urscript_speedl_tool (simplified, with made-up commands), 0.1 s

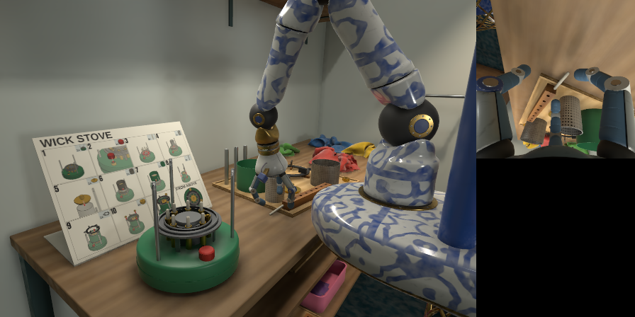R 115 327 800, 19 97 13, -64 2 77, 74, tips 0 -52 147, 36 20 143, -37 21 145. Base. Camera 394, 0 25 97, 100 -1 0

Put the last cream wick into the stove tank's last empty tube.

speedl(in_tool([-0.001, 0.003, 0.007, 0.00, 0.00, 0.00]), a=5)
rq_move(154)
set_thumb([0.000, 0.035, -0.020])
set_index([-0.036, -0.021, -0.020])
set_middle([0.036, -0.021, -0.026])
set_base([0.000, 0.000, 0.00])
